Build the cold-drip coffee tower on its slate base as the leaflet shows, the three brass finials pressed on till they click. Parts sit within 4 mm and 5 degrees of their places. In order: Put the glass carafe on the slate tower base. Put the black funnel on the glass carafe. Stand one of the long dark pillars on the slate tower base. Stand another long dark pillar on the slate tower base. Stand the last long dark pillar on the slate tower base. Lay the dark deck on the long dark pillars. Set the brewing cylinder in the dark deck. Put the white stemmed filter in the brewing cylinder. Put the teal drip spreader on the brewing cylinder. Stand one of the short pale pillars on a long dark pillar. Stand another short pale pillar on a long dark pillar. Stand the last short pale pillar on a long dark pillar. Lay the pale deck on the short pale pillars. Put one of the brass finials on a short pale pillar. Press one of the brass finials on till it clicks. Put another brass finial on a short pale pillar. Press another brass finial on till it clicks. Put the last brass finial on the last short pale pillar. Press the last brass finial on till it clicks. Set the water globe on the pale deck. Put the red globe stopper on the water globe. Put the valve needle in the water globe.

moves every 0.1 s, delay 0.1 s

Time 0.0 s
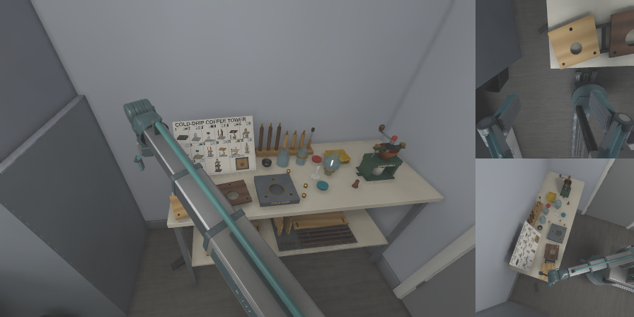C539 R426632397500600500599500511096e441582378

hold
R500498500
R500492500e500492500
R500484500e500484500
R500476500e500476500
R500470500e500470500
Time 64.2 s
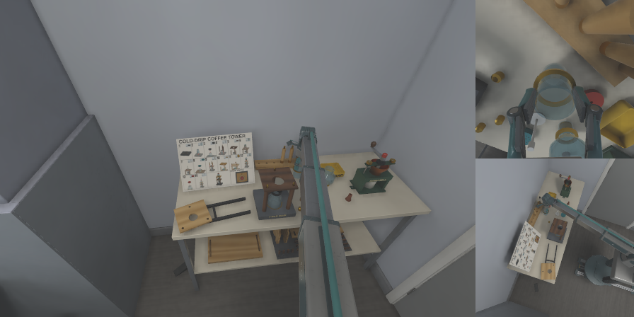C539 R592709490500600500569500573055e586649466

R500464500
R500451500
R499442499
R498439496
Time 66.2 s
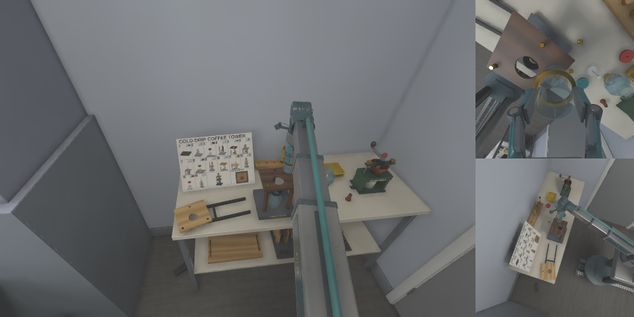C539 R560652440501600500569499573055e557599415

R475507480
R485510488
R493508495
hold
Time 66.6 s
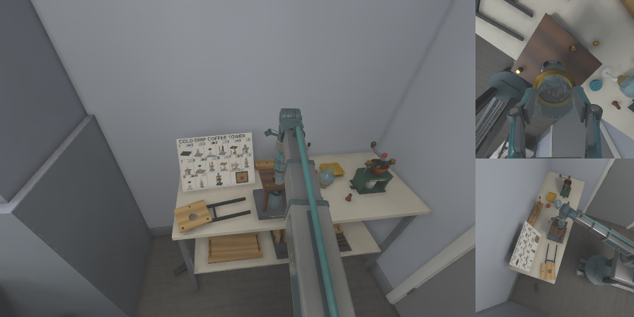C539 R549654432501600500569500573055e548602407

hold
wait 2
R500500500
R500502500
R501505500
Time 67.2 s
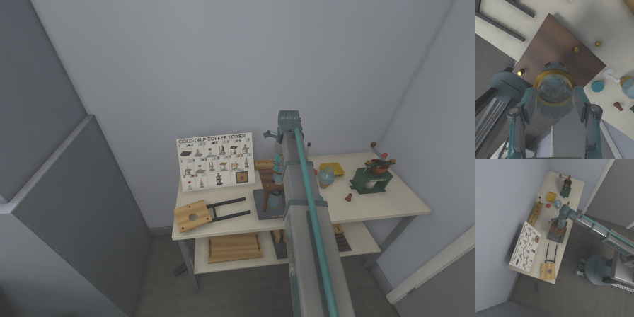C539 R548655431500600500569500573055e547603407

R501506500
R501506500
R500506499
R500506499
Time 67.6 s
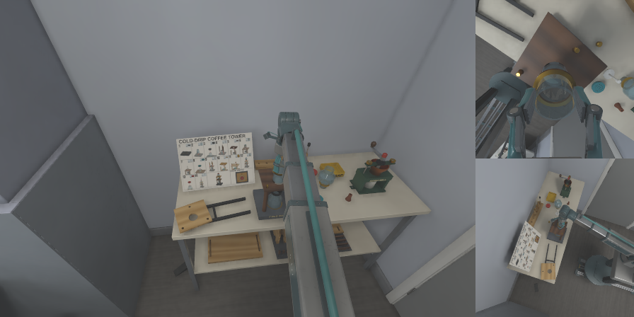C539 R549657431500600500569500573055e547605407

R500506500
R500505500
R500505500
R500504500
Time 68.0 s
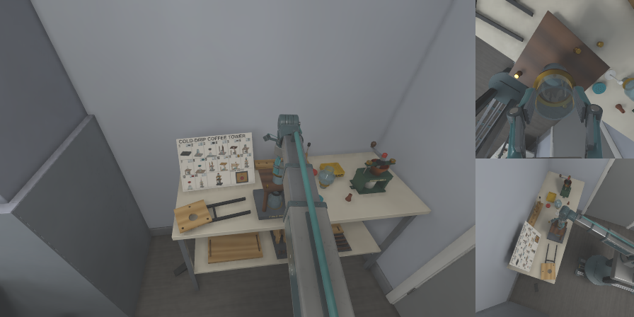C539 R549660431500600500569500573055e547607407

hold
hold
hold
R500506500
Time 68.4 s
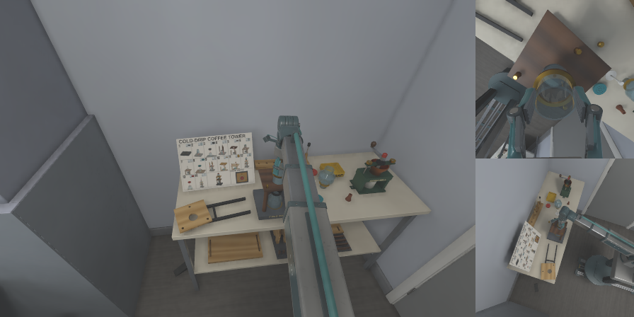C539 R549661431500600500569500573055e547608407

R500513500
R500520500
R500522500
R500519499
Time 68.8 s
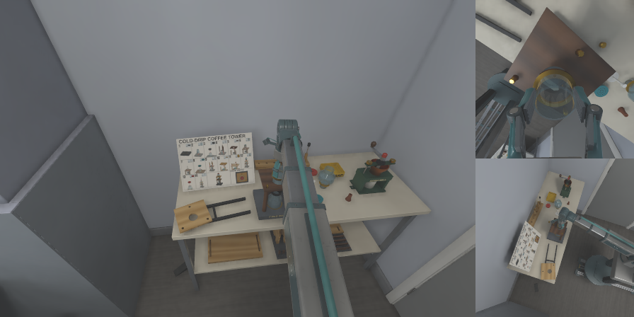C539 R549666431500600500569500573055e547611407

R500516499
R500512499
R500508500500500500515
R500504500
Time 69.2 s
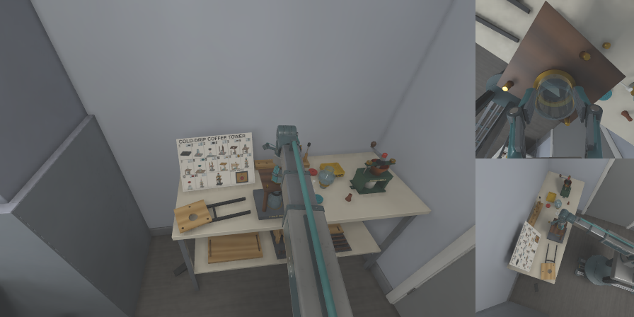C539 R549672431500600500569500573055e547617406

R500502500
hold
R500499500
R500490500
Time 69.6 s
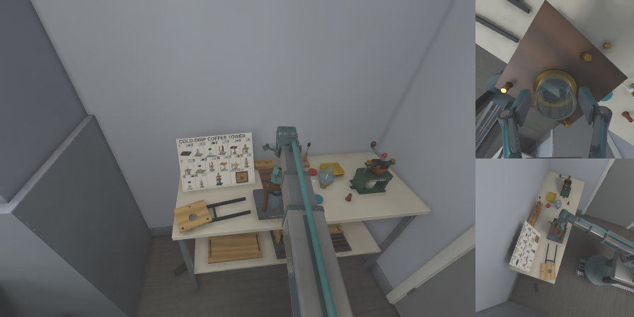C539 R549673431500600500569500573070e547618406

R500481500
R502479499
R507481498
R519483497
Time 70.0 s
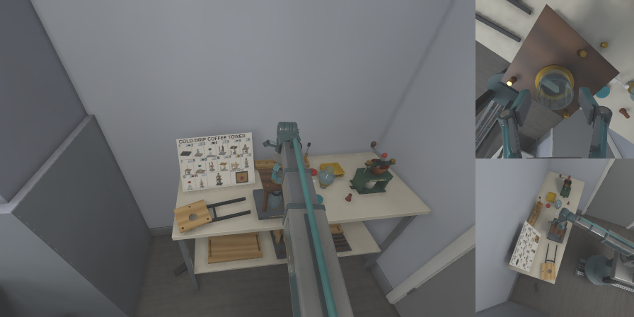C539 R549667431500600500569500573070e547613406

R532484499
R545488508
R553494518
R556505527
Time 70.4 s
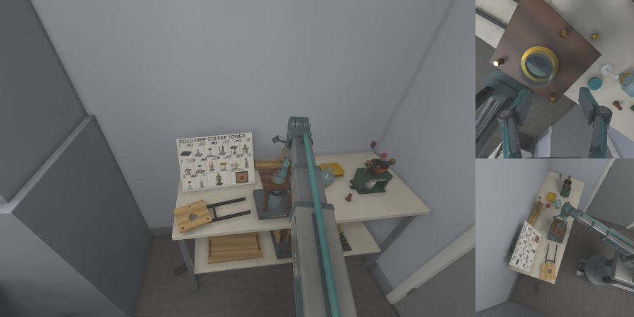C539 R561662432500600500569500573070e556608407

R554516530500500500464
R548529531
R541539530
R534548529
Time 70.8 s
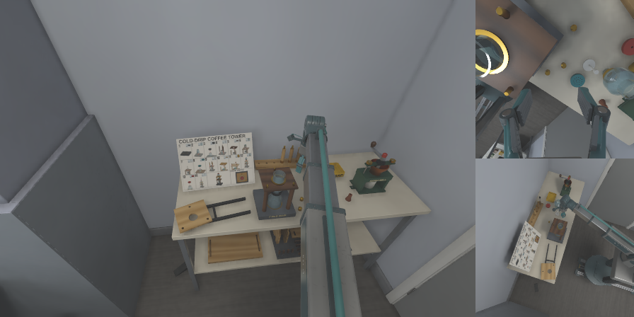C539 R580668443500600500569500573063e573612417

R531551528
R530552527
R532551526
R536548522
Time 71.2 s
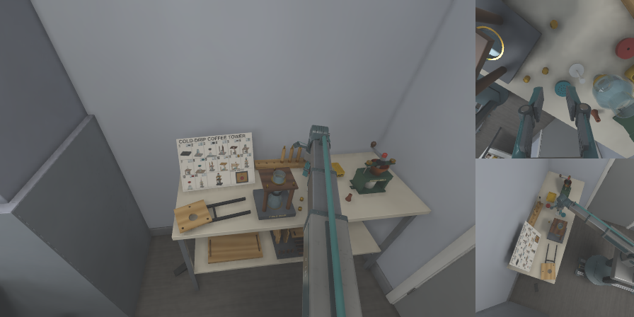C539 R591686453500600499568500573034e583627428

R537542518
R533531512
R525521507
R514511503
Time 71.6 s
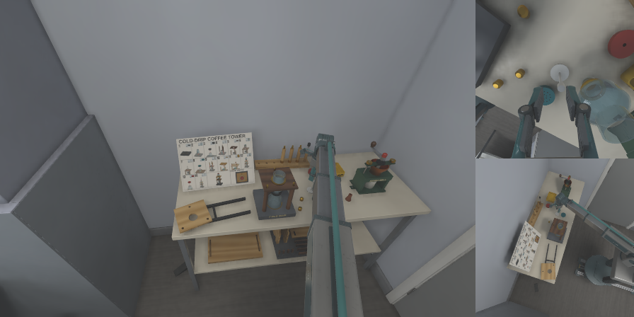C539 R603701459500600500569500573034e595641435

hold
hold
hold
R499506500
R499513500
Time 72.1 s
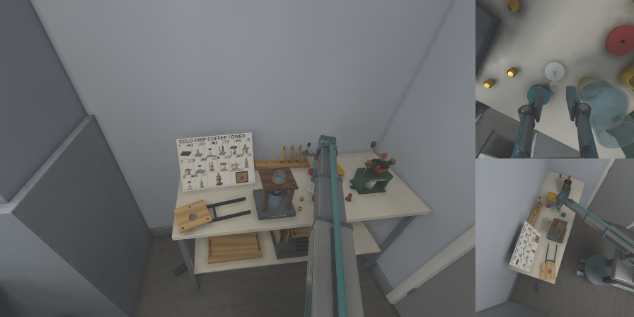C539 R606703459500600500568500573034e598644436

R499517500
R500515500
R500509500
hold
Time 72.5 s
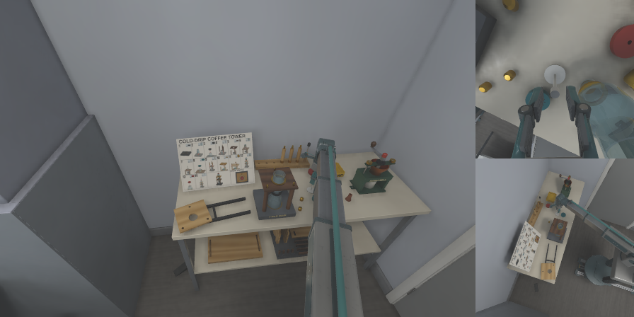C539 R606707459500600500568500573034e598648436

hold
R500500500500500500472
hold
hold
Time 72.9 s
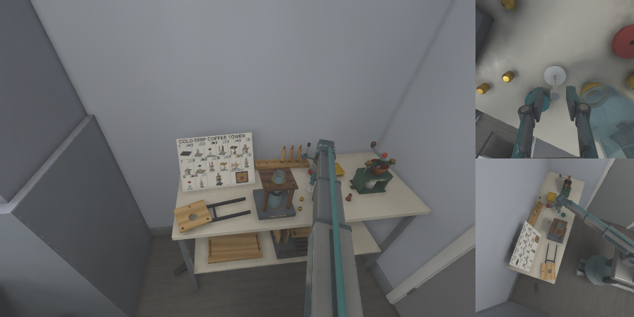C539 R606708459500600500568500573034e598649436

hold
hold
hold
hold
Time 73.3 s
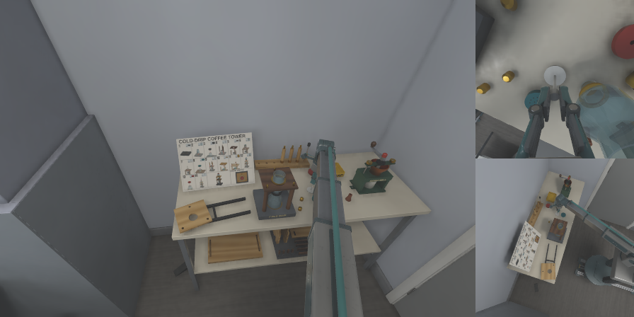C539 R606708459500600500568500573013e598649436

hold
R500498500
R500489500
R499477500
R496461498
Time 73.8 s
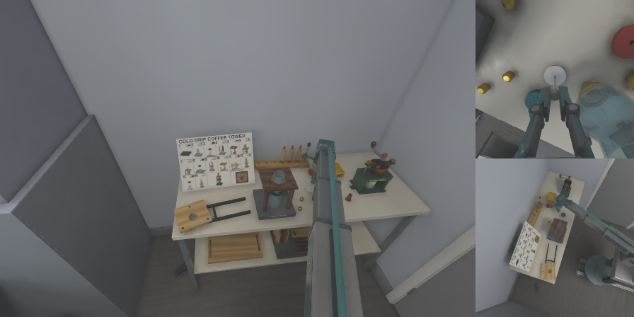C539 R606707459500600500568500573012e598648436

R492448496
R486440492
R480438488
R473441484
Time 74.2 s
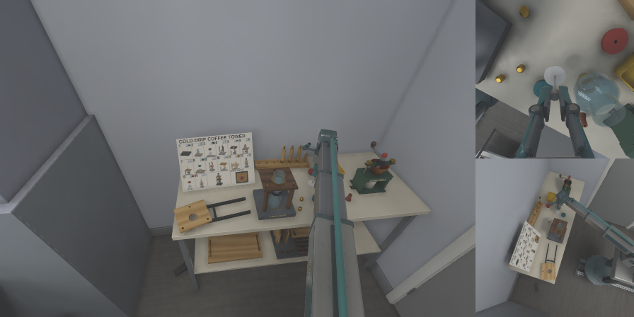C539 R604694458500600500569500573012e595633434

R467445482
R463448479
R461451478
R459452477
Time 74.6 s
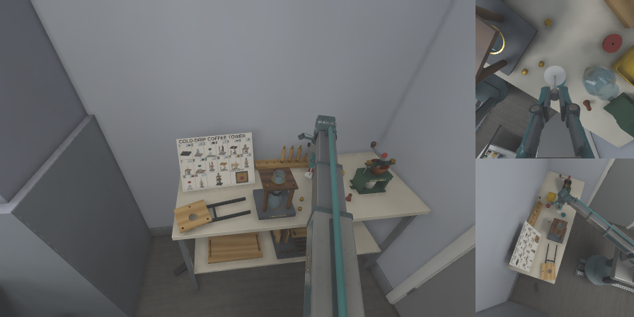C539 R592670452501600500569500573012e586615428

R458453476
R457454476
R455458476
R449467476
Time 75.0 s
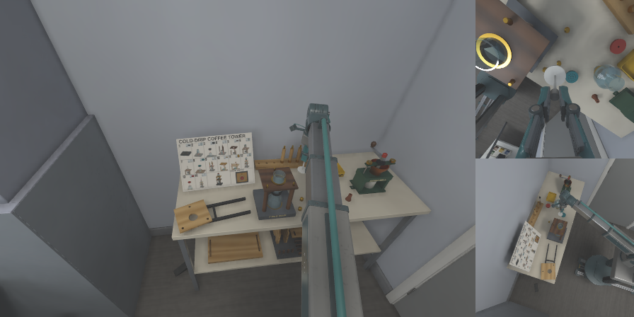C539 R577653443501600500569500573012e572600419

R445477476
R445486478
R451494482
R465502488
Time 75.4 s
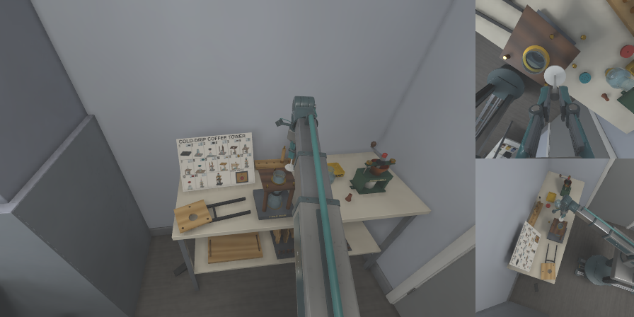C539 R559643435501600500569500573012e556592411

R479507493
R490507497
hold
hold
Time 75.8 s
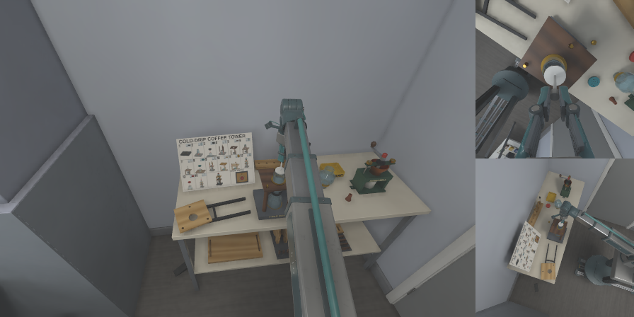C539 R549644431500600500569500573012e547593407

hold
hold
R500501500
R500503499
R501505499
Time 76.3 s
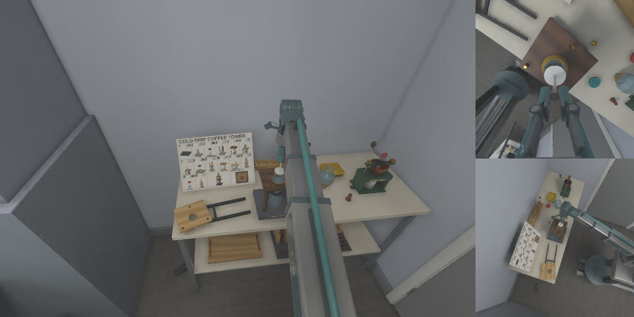C539 R549645431500600500569500573012e547594407

R501506499
R501506500
R500507500
R500507500
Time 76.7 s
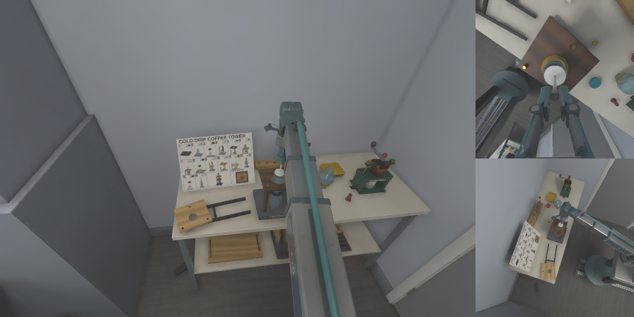C539 R549647431500600500569500573012e547595407

R500507500
R500506500
R500506500
R500505500
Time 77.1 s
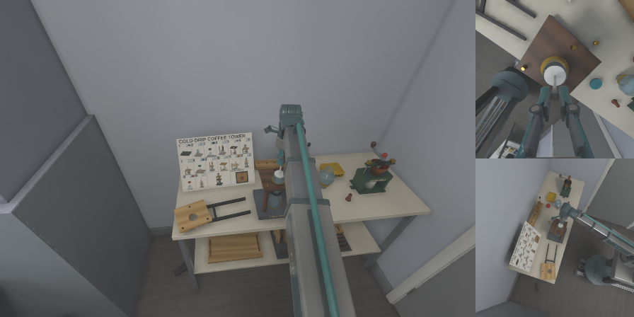C539 R549650431500600500569500573012e547598407

hold
hold
hold
R500508500
R500517500
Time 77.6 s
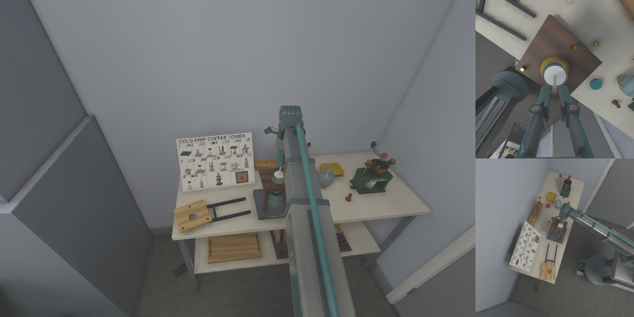C539 R549651431500600500569500573012e547599407

R500525500
R500528500
R500529500
R500529500
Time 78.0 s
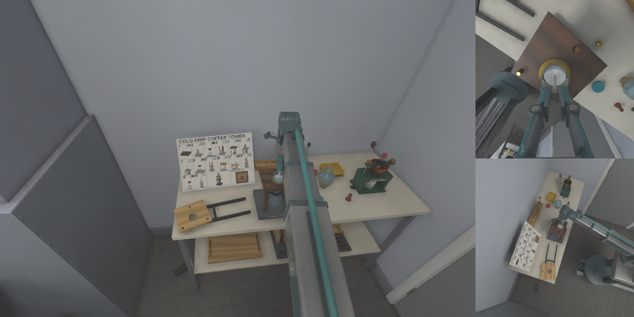C539 R549658431500600500569500573012e547605407

R500526500500500501500
R500524500
R500518500
R500513500500500500510
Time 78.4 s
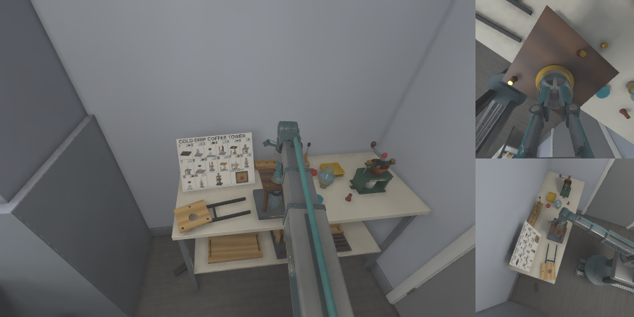C539 R549668431499600500569501573012e548614406

R500506500500500500505
hold
hold
hold
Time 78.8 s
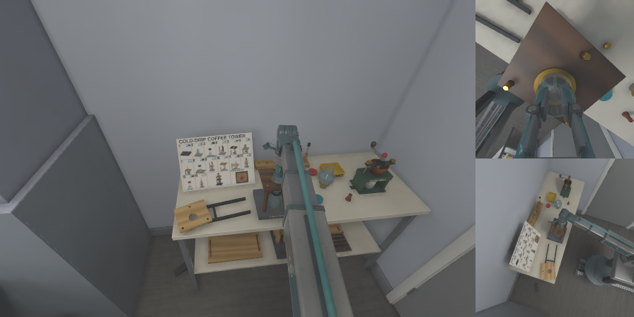C539 R549671431499600500568501573017e548616406

hold
R500499500
R500494500
R500487500
R500483500
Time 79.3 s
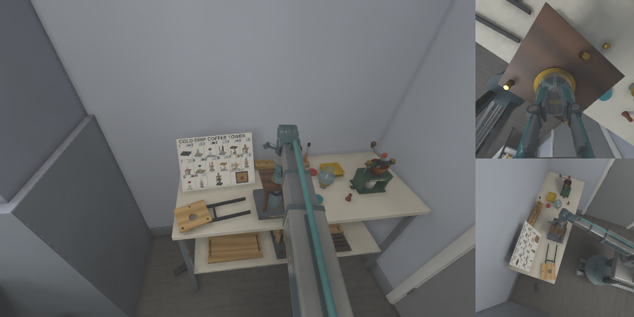C539 R549670431499600500569501573018e548616406

R501481500
R503480501
R508479502
R519486506
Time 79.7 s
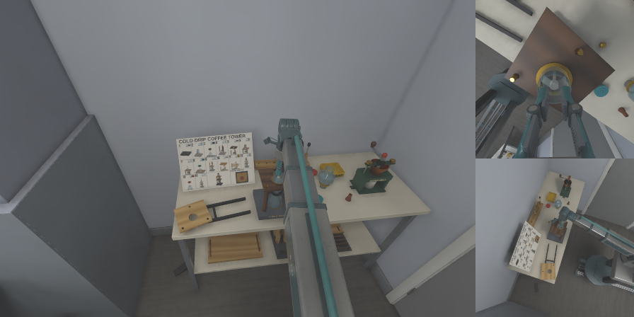C539 R549663431499600500569501573018e548610407

R532497510
R545508515
R554515517500500499540
R560520516500500499540
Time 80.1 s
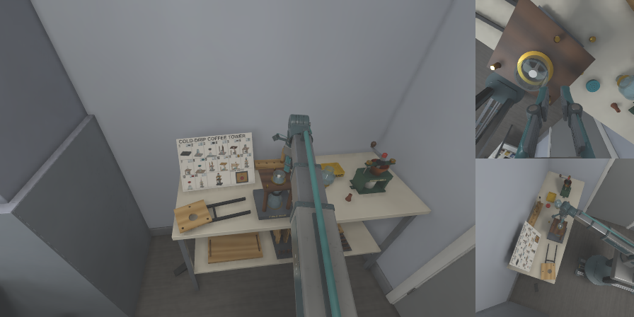C539 R561662435499600500569501573018e557608410

R561523514500500499540
R561526511500500500540
R559529508500500500540
R558532505500500500537
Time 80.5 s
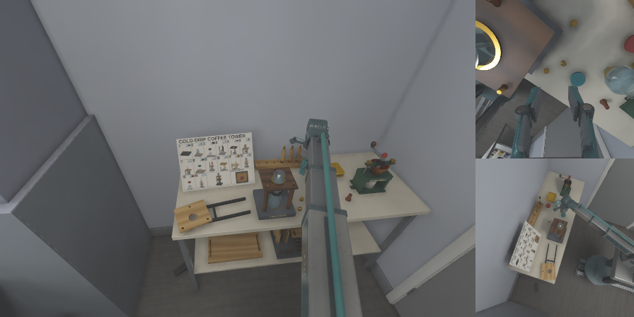C539 R583671440499600499568501573047e575615416

R555536502
R549543501
R542550500
R531557500501501499500
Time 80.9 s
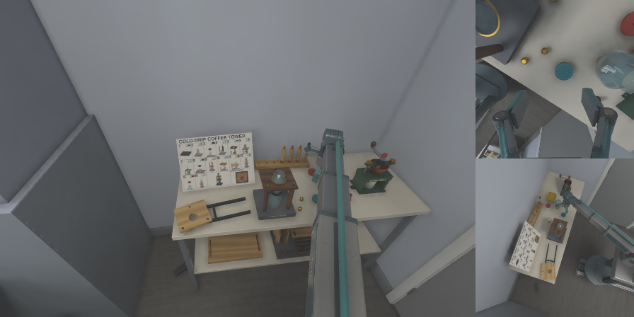C539 R602685441499600499568501573078e593626418

R521561500
R510562500
R504558500
R501547500
